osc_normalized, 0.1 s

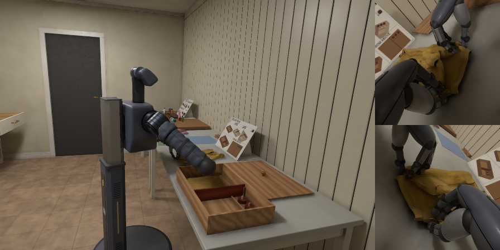R 395 -34 18, 11 18 -98, 71 68 20, 11, tips 16 31 125, 21 59 125, 4 55 125, -13 56 122, -28 56 109. L 379 93 18, 13 -18 -98, -72 66 -21, 5, tips 16 -34 125, 21 -53 126, 4 -55 126, -13 -54 122, -28 -54 110. Base. Camera -450 -1250 605, 55 81 -21, 83 -56 4

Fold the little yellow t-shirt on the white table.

[0.000, 0.000, 0.000, 0.000, 0.000, 0.000, 0.98, -0.005, 0.011, -0.001, 0.000, -0.008, 0.000, 0.000, -0.010, 0.000, 0.000, -0.009, 0.000, 0.000, -0.010, 0.000, 0.003, -0.002, 0.000, -0.011, -0.003, -0.002, 0.99, -0.004, -0.013, -0.005, 0.000, 0.000, 0.000, 0.000, 0.011, -0.006, 0.000, 0.011, 0.000, -0.002, 0.012, 0.000, 0.000, 0.000, 0.000]
